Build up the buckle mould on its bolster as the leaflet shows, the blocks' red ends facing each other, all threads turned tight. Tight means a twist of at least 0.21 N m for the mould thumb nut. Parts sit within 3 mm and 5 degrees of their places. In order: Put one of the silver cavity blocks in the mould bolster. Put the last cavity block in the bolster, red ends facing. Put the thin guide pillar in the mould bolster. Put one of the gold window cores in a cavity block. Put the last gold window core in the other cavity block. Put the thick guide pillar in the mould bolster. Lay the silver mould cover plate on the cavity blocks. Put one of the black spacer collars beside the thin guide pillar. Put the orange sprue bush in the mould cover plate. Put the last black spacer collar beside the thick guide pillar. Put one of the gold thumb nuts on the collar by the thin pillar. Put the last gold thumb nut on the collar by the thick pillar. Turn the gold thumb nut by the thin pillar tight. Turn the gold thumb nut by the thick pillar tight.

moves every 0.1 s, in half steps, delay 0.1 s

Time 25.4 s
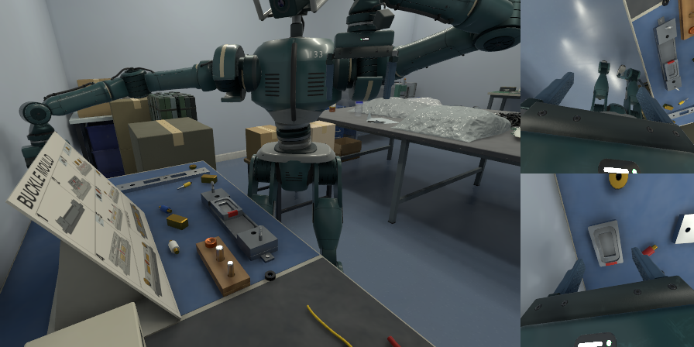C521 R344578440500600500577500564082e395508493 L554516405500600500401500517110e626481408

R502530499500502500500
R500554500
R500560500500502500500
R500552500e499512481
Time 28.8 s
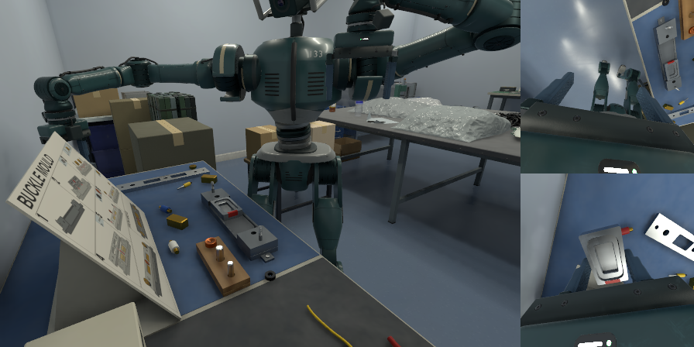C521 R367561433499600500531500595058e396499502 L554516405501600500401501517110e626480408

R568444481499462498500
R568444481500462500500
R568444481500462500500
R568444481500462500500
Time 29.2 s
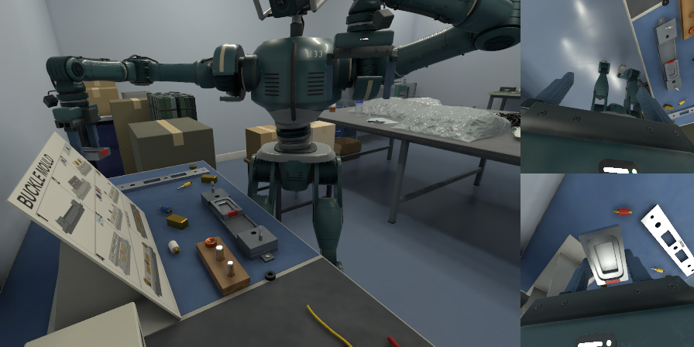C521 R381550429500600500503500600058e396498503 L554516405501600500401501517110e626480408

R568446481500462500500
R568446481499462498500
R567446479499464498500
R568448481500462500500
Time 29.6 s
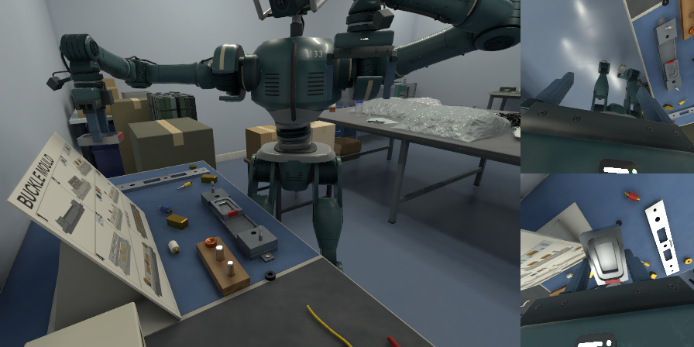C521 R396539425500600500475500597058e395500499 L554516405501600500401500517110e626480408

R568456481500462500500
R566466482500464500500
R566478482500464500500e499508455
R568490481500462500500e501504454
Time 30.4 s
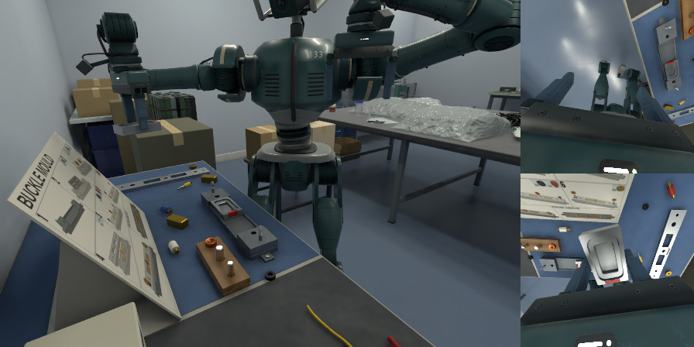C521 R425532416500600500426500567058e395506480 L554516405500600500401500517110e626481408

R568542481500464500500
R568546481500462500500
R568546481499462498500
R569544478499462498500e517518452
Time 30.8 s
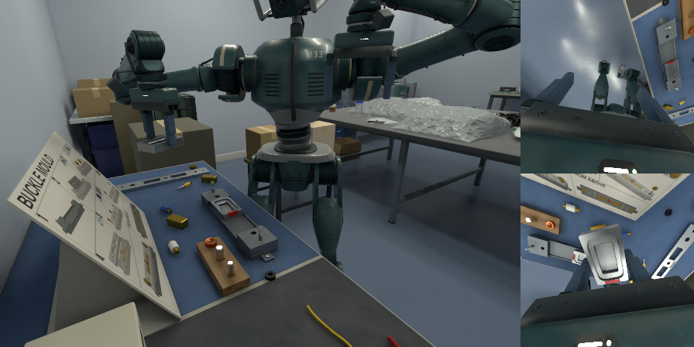C521 R440542412500600500410500544058e398510470 L554516405500600500401500517110e626481408

R569544478500464500500e517512452
R570544480500464500500e521516450
R568544481500464500500e526522448
R568544481500462500500
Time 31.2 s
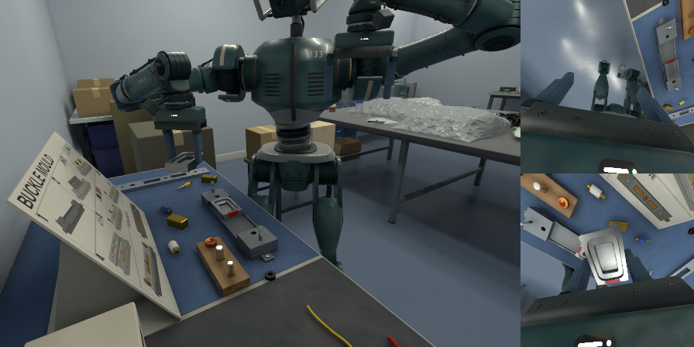C521 R455553407500600500401500517058e402514459 L554516404500600500401500517110e626480408

R568544481499462498500
R570544480499464498500
R570546480500464500500
R570546480500462500500
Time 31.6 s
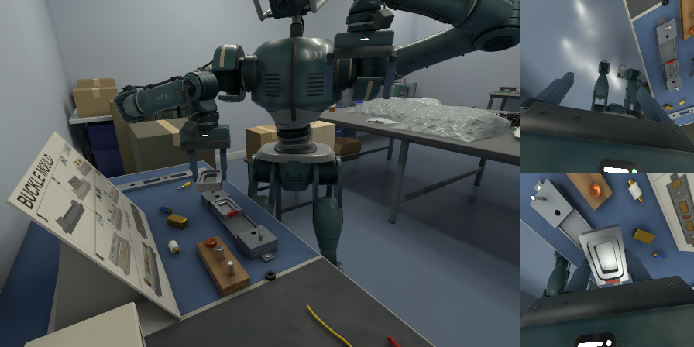C521 R470564402500600500401500489058e409521448 L554516405500600500401500517110e626481408

R568544481499462498500
R564546482499464498500
R547558487499464498500
R526562494500466500500
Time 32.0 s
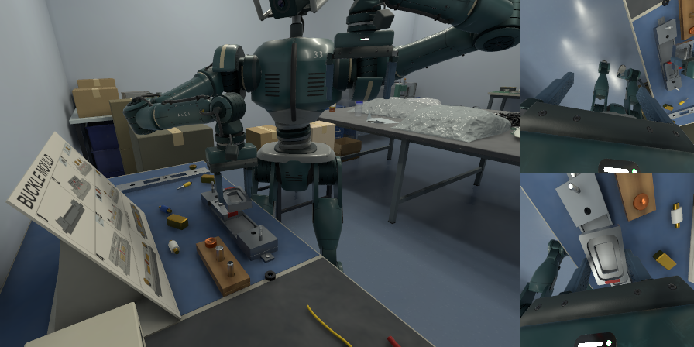C521 R484575398500600500408500461058e419527438 L554516404500600500401500517110e626481408

R508540499500478500500
hold
hold
R500496500
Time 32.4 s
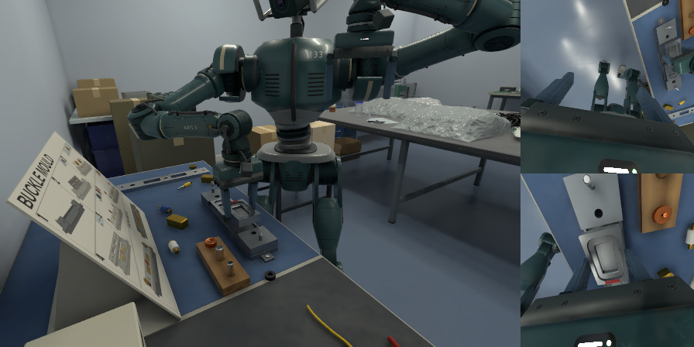C521 R486583398500600500414500449058e422531437 L554516405500600500402500517110e626481408

R500498500
R499504498
R499512498500502500500
R499514498
R500512500500502500500
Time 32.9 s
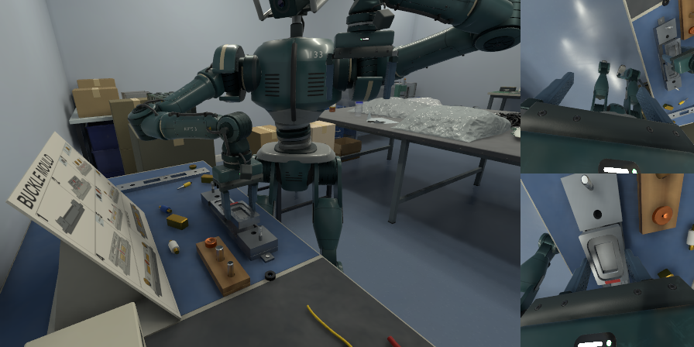C521 R486584397500600500413500450058e422531438 L554516405500600500401500517110e626481408

R500508500
R500506500
R500502500
hold
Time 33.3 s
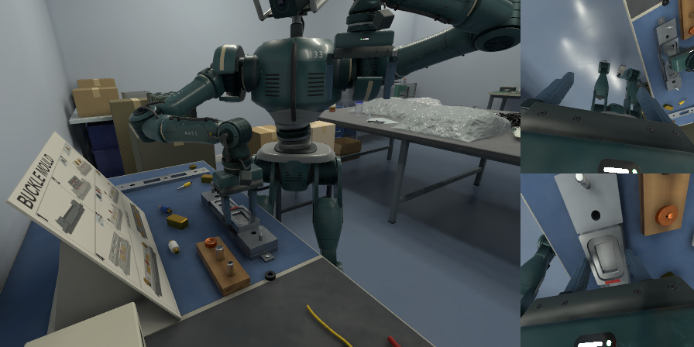C521 R486587397500600500413500451058e423533438 L554516404500600500401500517110e626481408

hold
R500504500
R500512500
R502516499
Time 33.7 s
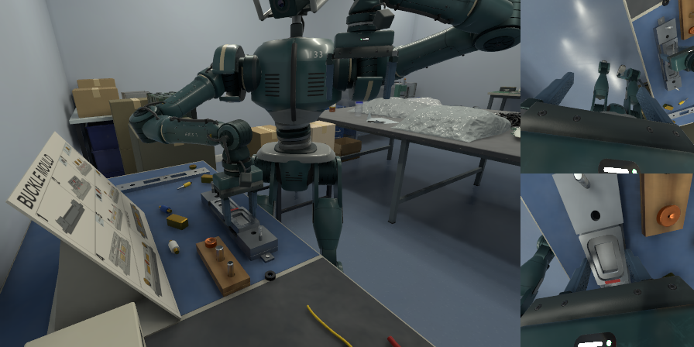C521 R486589397500600500413500451058e423533438 L554516405500600500401500517110e626481408

R502512499
R502506499
hold
hold
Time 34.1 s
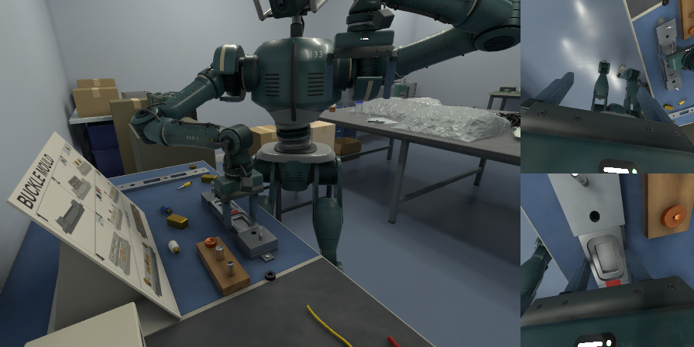C521 R486591397499600500413499451058e423534438 L554515405500600500401500517110e626481408

R502504499499500498512
R502502499
hold
R500500500
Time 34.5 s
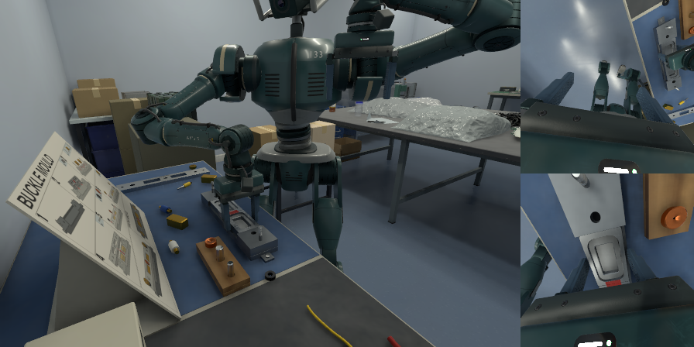C521 R486591397499600500413499450070e423534438 L554516405500600500401500517110e626481408

hold
hold
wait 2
R498478501 L538500493
R497456499500502500464 L577500488
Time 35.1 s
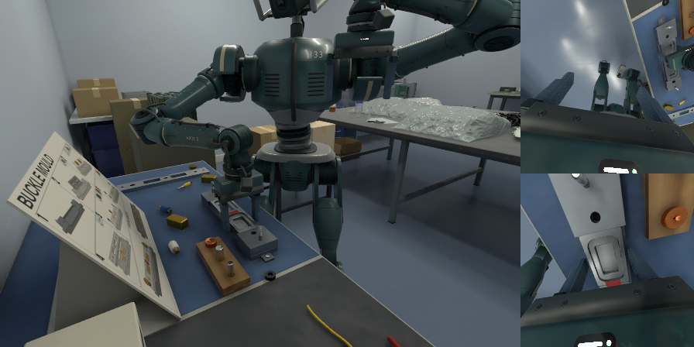C521 R486591397500600500413500450070e423534438 L554516404500600500402500517110e626481408

R501436491500516500500 L594500487
R500430478500530500500 L593500485
R498450447502536499500 L589500485500500500500
R497476419502536499500 L583500487e552518559
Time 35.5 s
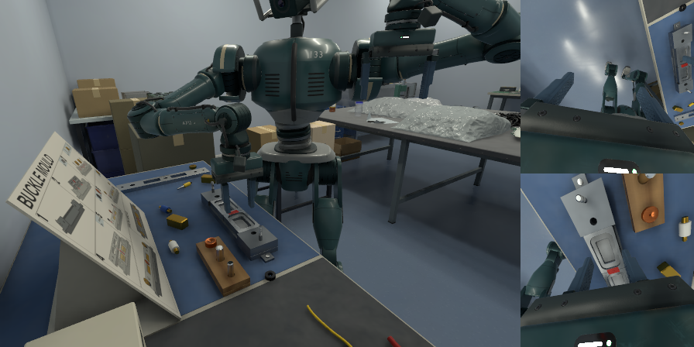C521 R486577394500600500407500464046e423530436 L574515401500600500401500517110e641487418

R498490406500536500500 L553500491
R496492402500536500500 L518500497
R496492400500536500500
R496492400500536500500
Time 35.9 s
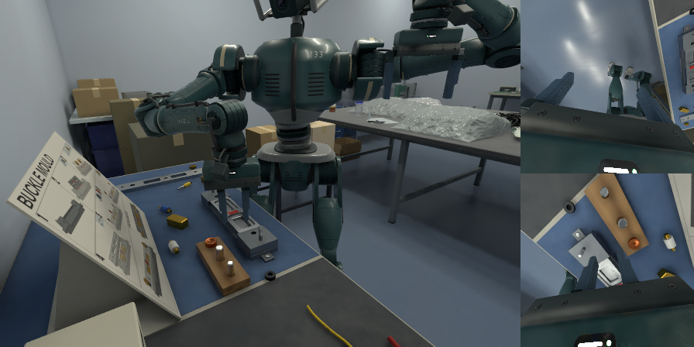C521 R485574373500600501400501491034e431527428 L583516400500600500401500517110e648490426

R498492399498536501500
R498494406498534501500
R497496441498520501500
hold
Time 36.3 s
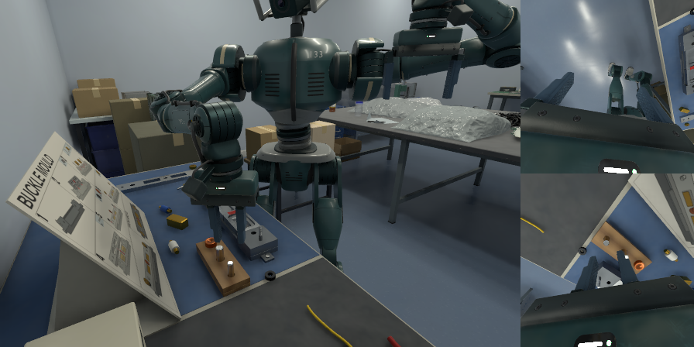C521 R484573353501600501401500516034e446522419 L583516400500600500401500517110e648489426

hold
hold
R499532498
R499560498
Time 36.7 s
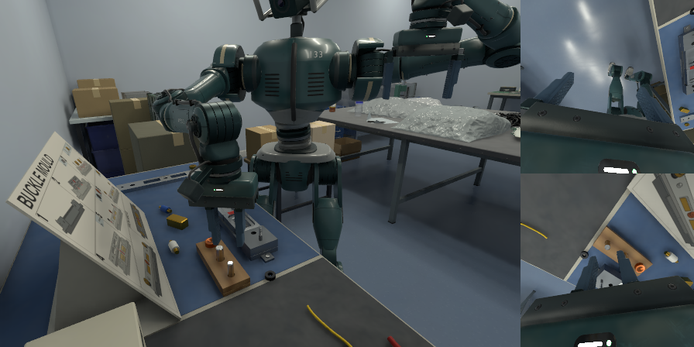C521 R484573352500600500401500517034e448521418 L583516400500600500401500517110e648489426

R499564498
R499554498
R500538500
R501524502500502500500
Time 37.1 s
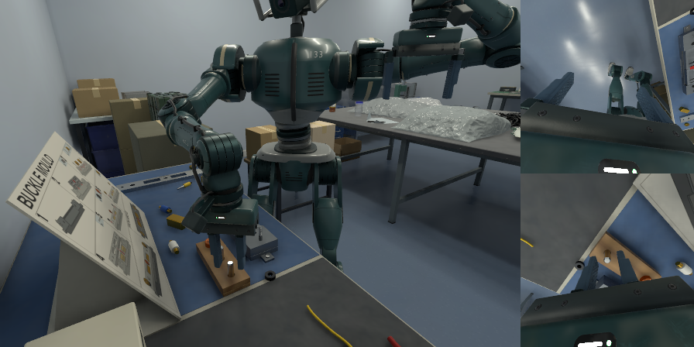C521 R483586352500600500401500516034e450527419 L583516400500600500401500517110e648489426

R500510500
hold
R502500499
hold
R500500500500500500466
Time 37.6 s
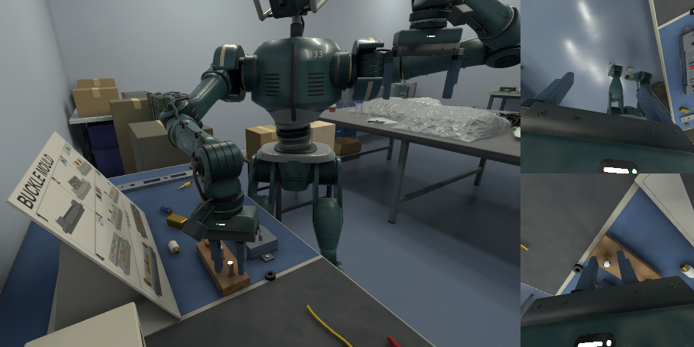C521 R483588352500600500402500517034e451528420 L583516400500600500401500517110e648489426

hold
hold
hold
hold
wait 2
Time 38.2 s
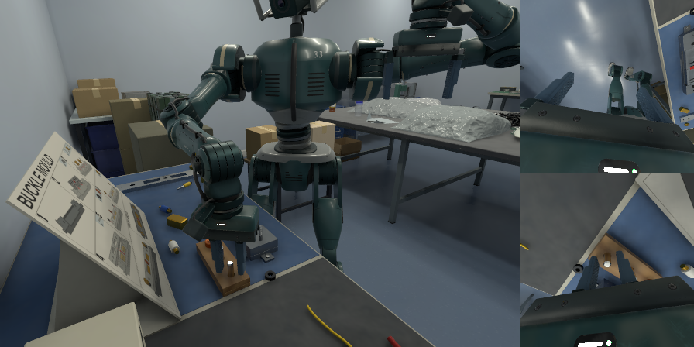C521 R483588352500600500402500517027e451528420 L583516400500600500401500517110e648489426

hold
hold
hold
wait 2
R500494500
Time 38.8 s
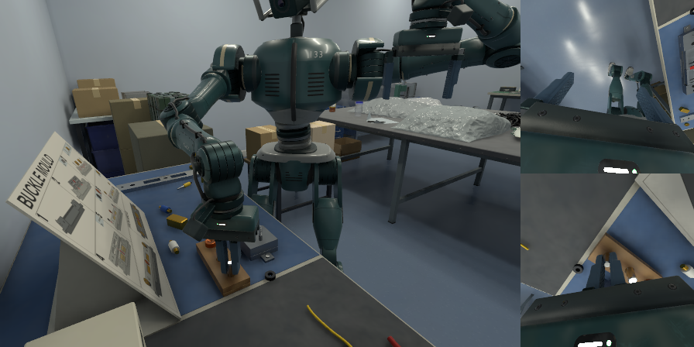C521 R483588352500600500402500517010e451528420 L583516400500600500401500517110e648489426

R500488500
R500480500
R499472498
R499462498
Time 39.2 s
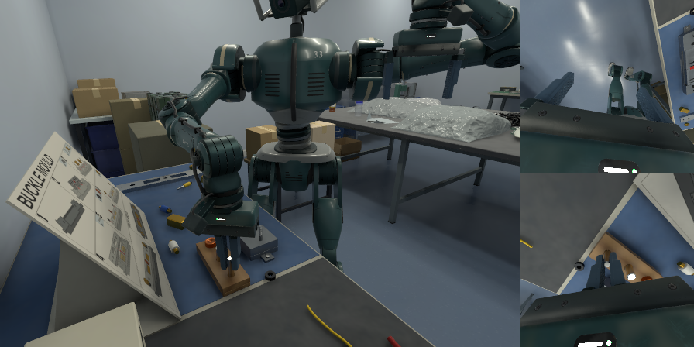C521 R483585352500600500402500517010e450527419 L583516400500600500401500517110e648489426

R502454504e488476496
R507450523500508500500
R513452547500518500500
R523468573501522502500
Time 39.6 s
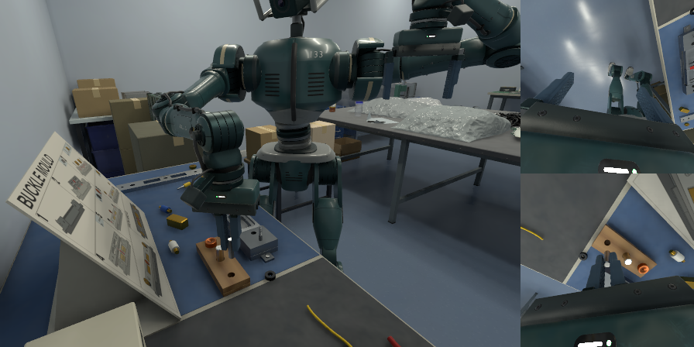C521 R485575355500600500402500521010e447523419 L583516400500600500401500517110e648489426

R529486592503524501500
R532496599502524499500
R531500596502524499500
R523526573503524501500
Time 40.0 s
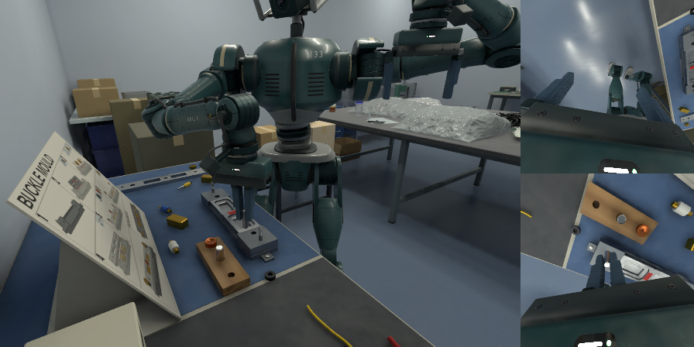C521 R491572374500600499408500538010e437527425 L583516400500600500401500517110e648489426

R516550545503522501500
R508540520502514499500
R503514507
hold
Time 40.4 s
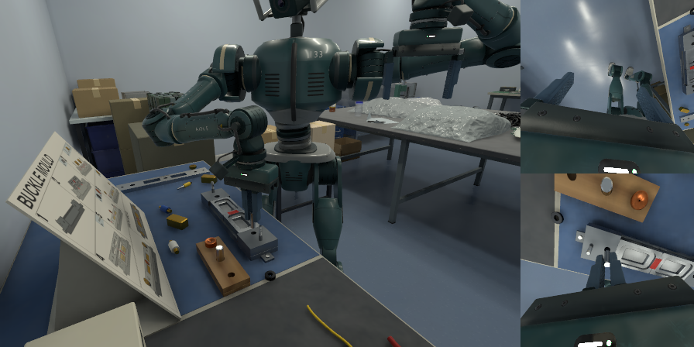C521 R494579383500600500413500550010e435533429 L583516400500600500401500517110e648489426

hold
R499508498
R501516497
R501518497
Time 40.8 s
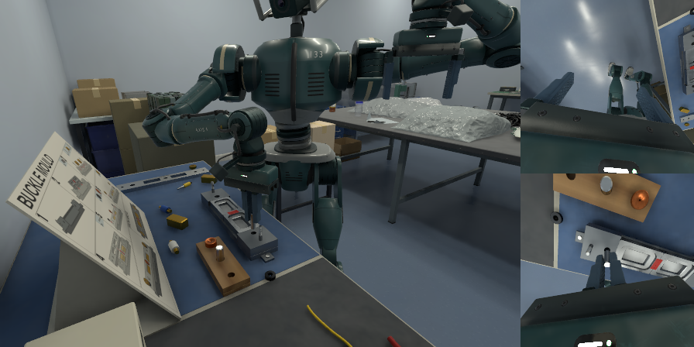C521 R494580383500600500413500550010e435534429 L583516400500600500401500517110e648489426

R500514500
R500512500
R500510500
hold
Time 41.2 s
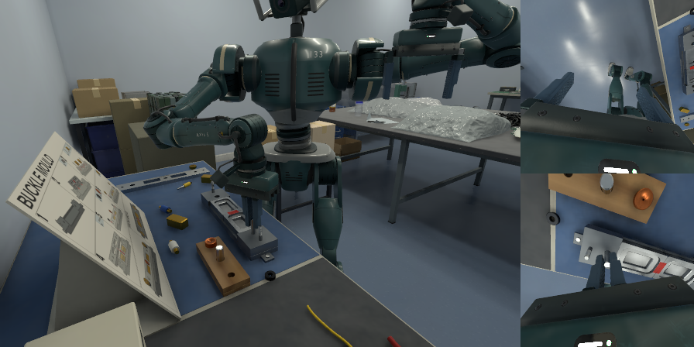C521 R494583383500600500413500550010e436535429 L583516400500600500401500517110e648489426

hold
hold
R500508500
R500518500
R499522498
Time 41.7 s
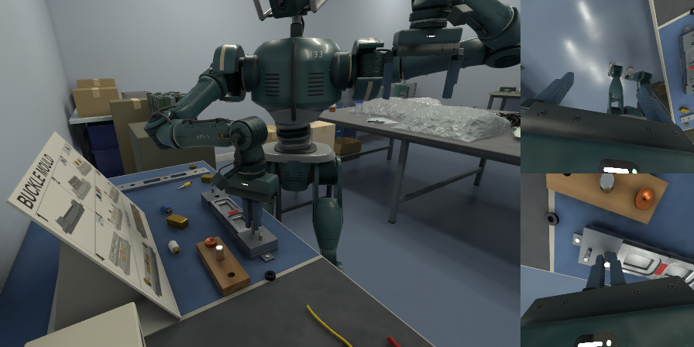C521 R494585383500600500413500549010e436535430 L583516400500600500401500517110e648489426

R500518500
R502510499
hold
hold
hold
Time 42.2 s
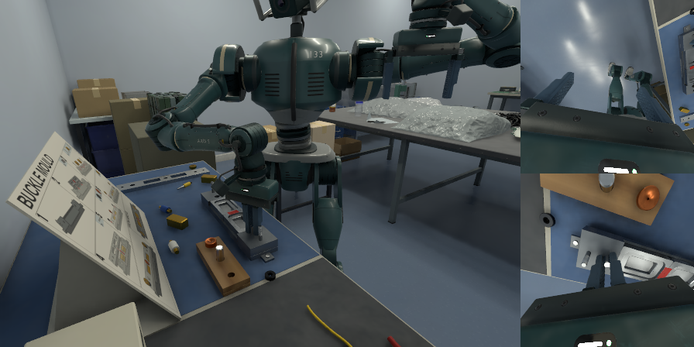C521 R494587383500600500413500550010e436537430 L583516400500600500401500517110e648489426

R502502499500500500510
R502500499500500500509
hold
hold
hold
